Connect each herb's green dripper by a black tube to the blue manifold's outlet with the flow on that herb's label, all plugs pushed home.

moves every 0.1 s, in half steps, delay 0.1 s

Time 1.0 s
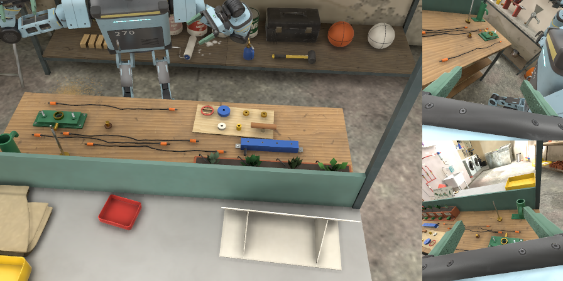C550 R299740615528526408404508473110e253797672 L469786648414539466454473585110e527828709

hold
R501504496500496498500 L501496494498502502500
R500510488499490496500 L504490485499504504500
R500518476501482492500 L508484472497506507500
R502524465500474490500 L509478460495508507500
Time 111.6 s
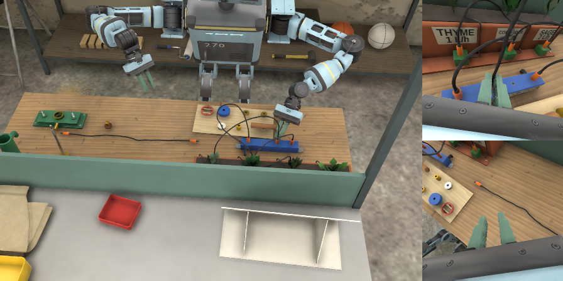C550 R427796569537582456424500435021e364769654 L557830531458550424413501549006e640785618

hold
L502540502510500498500
L502524502508500499500
L502508502504500499500
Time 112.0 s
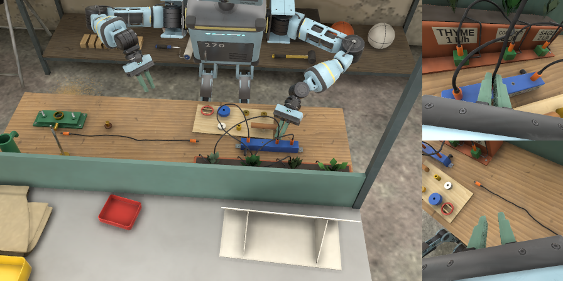C550 R427796569537582456424500435021e364769654 L557830531457549424413501549006e641786618

L500496500500500502500
L500494500
hold
hold
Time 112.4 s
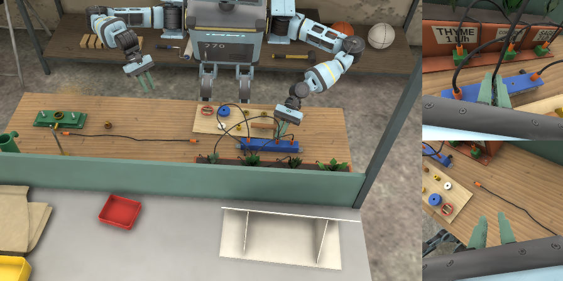C550 R427796568537582456424500435021e364769654 L557830531457550425413500549006e641786618

hold
L500496500498500500515
hold
L502500502
L503504504
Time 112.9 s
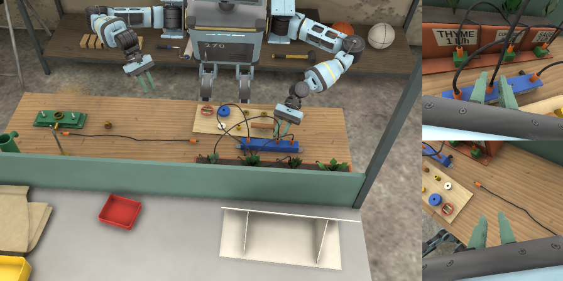C550 R427796568537582456424500435021e364769654 L557829531457549424413500549021e641786618

L509496515
L515484530504502497500
L526466546507504495500
L532450556511508490500
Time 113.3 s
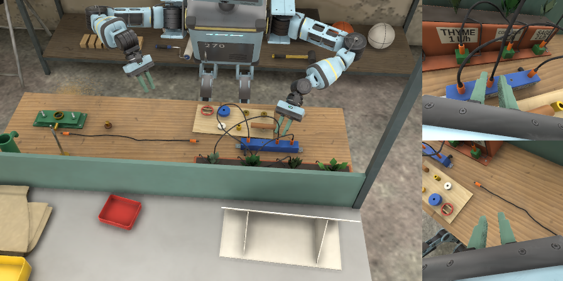C550 R427796568537582456424500435021e364769654 L559827536457551426414500550021e643785622

L527444550516512487500e521460543
Re500498502 L519444541520514485500e511462529
L513442538521516482500
L509442539523518482500
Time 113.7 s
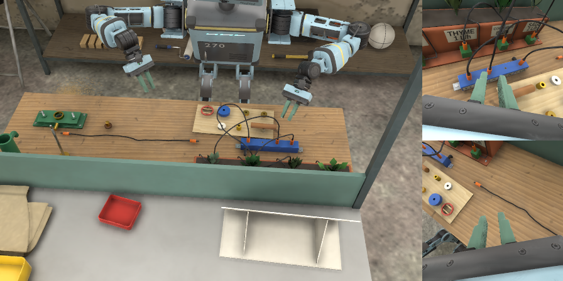C550 R427797568537582456424500435021e364769654 L565815546457564436418502558021e648777631

L501438542523518482500
L492442546525518480500
L481446546525518480500
L475452545523518482500
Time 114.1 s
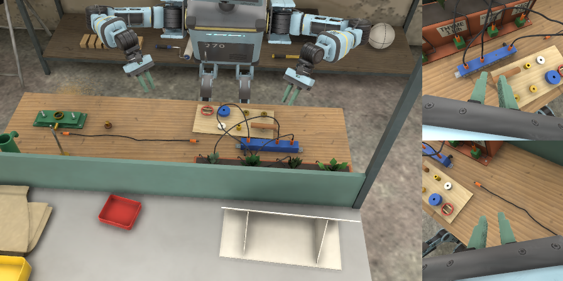C550 R427796568537582456424500435021e364769654 L564802556459579455427502569021e647771630

L476462538518514485500
L478472528512510490500
L487486516509506494500e485478484
Le493486495
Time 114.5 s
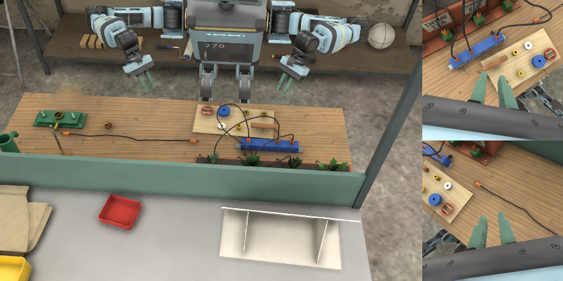C550 R427796568537582456424500435021e364769654 L560794563464588468434500575021e642764624

hold
L500500500
hold
B500499500
B500496500
B500491500
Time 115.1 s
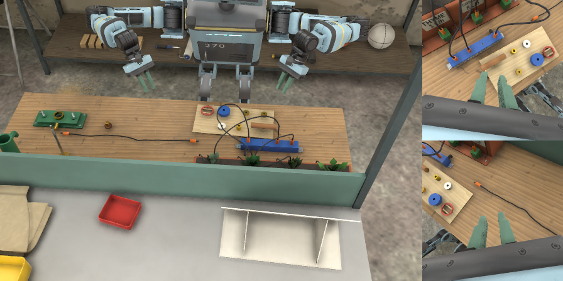C550 R427796568537582456424500435021e364769654 L559794564464588470435500576021e641762623

B500487500
B500483500
B500478500
B500475500
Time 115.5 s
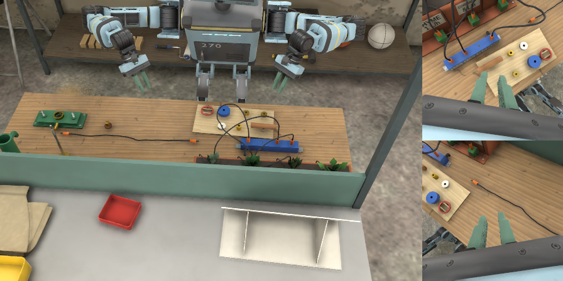C550 R422796569537582456424500435021e359769654 L554794564464588469435500576021e636762624

B501472500
B501469500
B500467500
B500465500
